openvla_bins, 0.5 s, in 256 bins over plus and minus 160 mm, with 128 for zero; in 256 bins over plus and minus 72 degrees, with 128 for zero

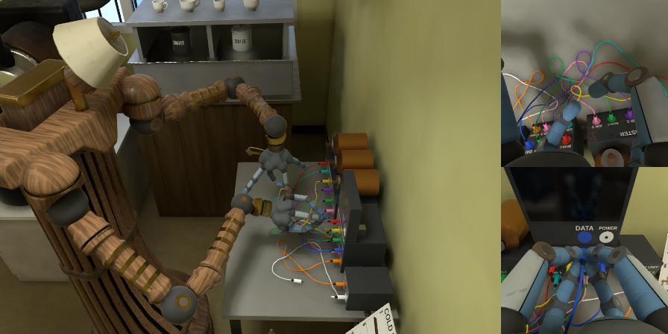R 247 186 1489, 98 19 9, -18 98 -10, 8, tips 0 -18 178, 14 -1 179, 0 10 178, -12 0 180. L 106 66 1681, 5 77 64, -48 -54 69, 23, tips 0 21 163, 146 0 158, 0 -22 163, -146 0 157. Base. Camera 1328, -5 -77 -64

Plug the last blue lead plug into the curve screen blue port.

149 131 127 128 130 123 0 128 128 128 128 128 128 128 128 128 128 128 128 128 128 128 128 128 128 31 128 128 128 128 128 128 128 128 128 128 128 128 128 128 128
